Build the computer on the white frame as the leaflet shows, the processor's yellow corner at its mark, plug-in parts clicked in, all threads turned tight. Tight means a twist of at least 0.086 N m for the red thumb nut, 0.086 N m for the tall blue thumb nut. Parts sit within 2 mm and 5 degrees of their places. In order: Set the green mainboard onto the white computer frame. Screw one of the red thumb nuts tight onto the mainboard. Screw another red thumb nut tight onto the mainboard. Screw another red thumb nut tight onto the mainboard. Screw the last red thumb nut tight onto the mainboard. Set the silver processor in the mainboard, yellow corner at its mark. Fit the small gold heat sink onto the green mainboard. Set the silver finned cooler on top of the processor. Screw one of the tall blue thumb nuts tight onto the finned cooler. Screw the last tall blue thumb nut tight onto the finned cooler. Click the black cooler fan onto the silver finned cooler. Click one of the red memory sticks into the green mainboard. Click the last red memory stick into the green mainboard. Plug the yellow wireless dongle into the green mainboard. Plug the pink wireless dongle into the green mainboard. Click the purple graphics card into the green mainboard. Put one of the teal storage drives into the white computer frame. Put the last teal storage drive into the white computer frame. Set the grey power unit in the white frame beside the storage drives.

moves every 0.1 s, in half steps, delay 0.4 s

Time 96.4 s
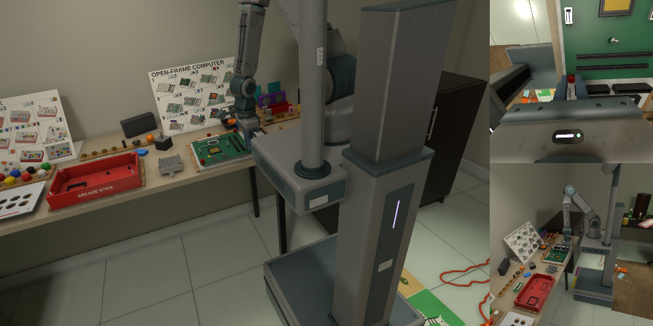C530 R489621486501600500469500595015e522479499

R502504501502610501500
R502504501500612500500
R502504501500612500500
R502504504500610500500
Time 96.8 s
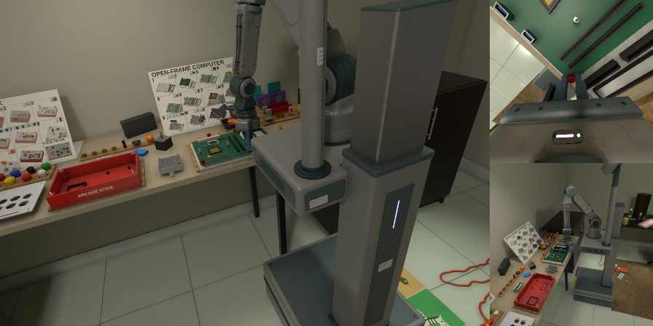C530 R489621486501600499542500591015e518477494

R502504504501610498500
R502504504500610500500
R502504504500612500500
R502504504500612500500
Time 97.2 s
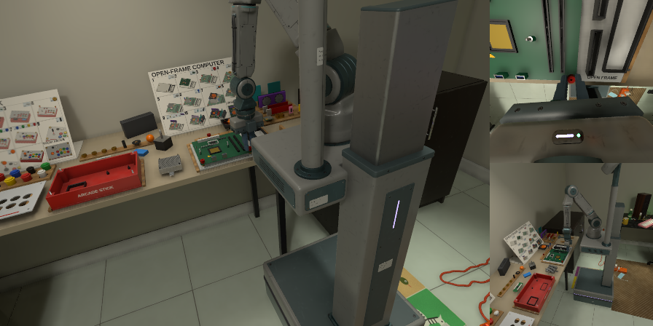C530 R489621486501600500594499533015e513475487

R502504504500610500500
R502504504500610500500
R504504505500612500500
R504504505500612500500
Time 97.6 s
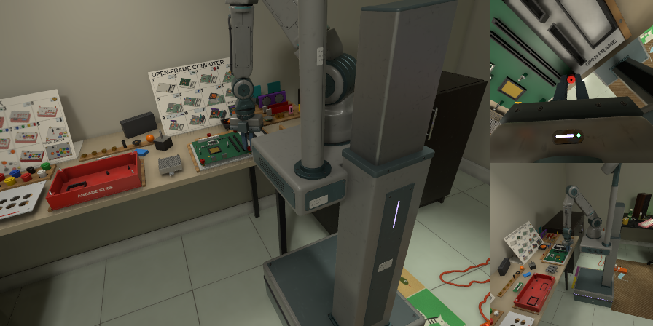C530 R489621486501600500590499456015e510475483

R505504503500610500500
R505504503500610500500
R505504503498610499500
R505504503498612499500
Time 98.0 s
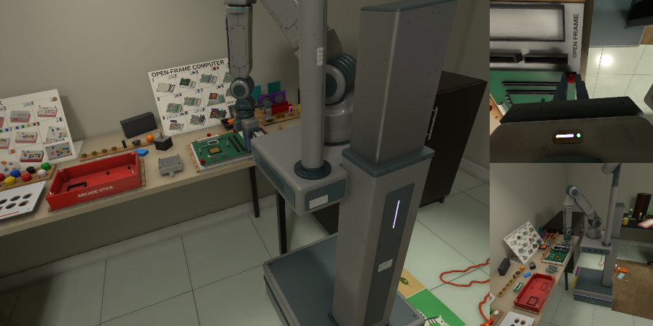C530 R489621486501600500531499405015e509475481

R505504503500612500500
R505504503500610500500
R506504501500610500500
R508506502500610500500
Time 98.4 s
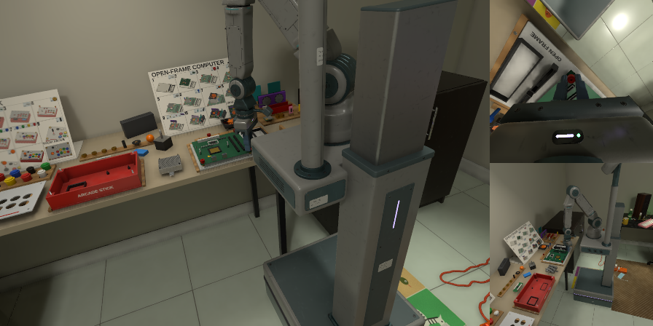C530 R489621486501600500454500411015e507475479

R508506502500610500500
R509508501500610500500e452514448
R509508501500612500500
R509508501500612500500
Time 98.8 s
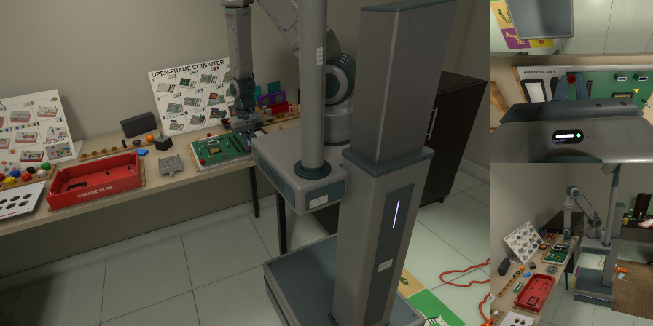C530 R489621487501600500404501472015e506475477

R509508501500610500500
R509508501501610498500
R509508501501612498500
R506508501500610500500
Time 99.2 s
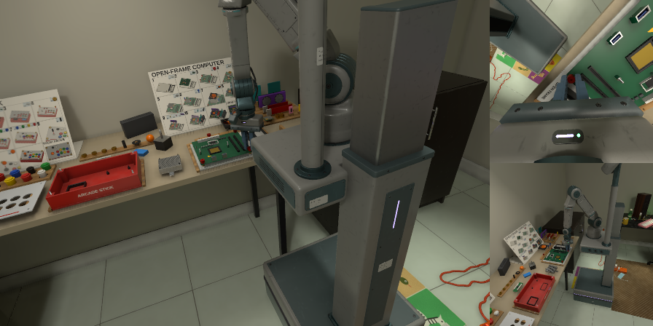C530 R489621487501600500413501549015e503475473

R506508501502610501500
R506508501503610499500e451530426
R506508501503610499500e453532427
R505508503503610499500e456532434
